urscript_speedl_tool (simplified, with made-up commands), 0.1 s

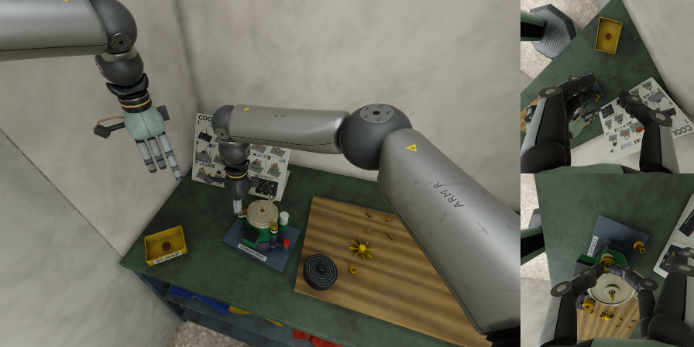R -62 584 432, 0 100 0, 4 0 100, 6, tips 0 -14 144, 23 99 132, 0 10 145, -23 99 132. L -259 394 445, 0 100 0, -51 0 86, 35, tips 0 27 145, 23 -26 146, 0 -26 146, -23 -103 129. Base. Head -1 45. Camera 1619, 0 71 70, 100 0 0

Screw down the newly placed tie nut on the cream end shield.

right: speedl(in_tool([0.000, 0.000, 0.000, 0.00, 0.00, 0.00]), a=5)
right: rq_move(230)
right: set_thumb([0.000, -0.017, 0.006])
right: set_index([0.000, 0.000, 0.000])
right: set_middle([0.000, 0.029, 0.009])
right: set_ring([0.000, 0.000, 0.000])
left: speedl(in_tool([0.000, 0.000, 0.000, 0.00, 0.00, 0.00]), a=5)
left: rq_move(184)
left: set_thumb([0.000, 0.000, 0.000])
left: set_index([0.000, 0.000, 0.000])
left: set_middle([0.000, 0.000, 0.000])
left: set_ring([0.000, 0.000, 0.000])
set_base([0.000, 0.000, 0.00])
set_head([0.00, 0.00])
